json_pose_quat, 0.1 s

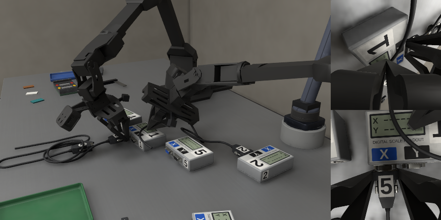R 389 -222 19, -36 -3 -93, -9 100 0, 30. L 324 -192 43, 39 -59 -71, 81 -14 57, 0. Camera 620 484 376, -42 -83 -37, -89 46 -3
{"right": {"position": [0.389, -0.222, 0.019], "rotation": [0.181, 0.042, -0.982, 0.009], "gripper": 0.030}, "left": {"position": [0.324, -0.192, 0.043], "rotation": [0.383, 0.756, 0.532, -0.012], "gripper": 0.000}}

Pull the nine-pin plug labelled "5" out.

{"right": {"position": [0.401, -0.222, 0.020], "rotation": [0.167, 0.039, -0.985, 0.006], "gripper": 0.027}}
